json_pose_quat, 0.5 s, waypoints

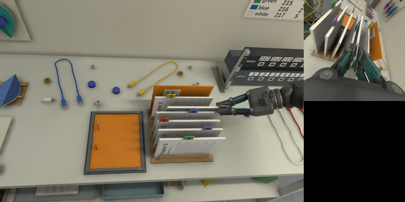R 817 -66 961, -43 72 -55, 72 64 27, 10. Camera 306 -67 1522, 53 29 -80, 60 -79 11
{"arm": {"position": [0.817, -0.066, 0.961], "rotation": [0.366, -0.303, -0.828, -0.298], "gripper": 0.010}}

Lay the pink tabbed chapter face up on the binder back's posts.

{"arm": {"position": [0.819, -0.063, 0.962], "rotation": [0.368, -0.303, -0.827, -0.297], "gripper": 0.009}}
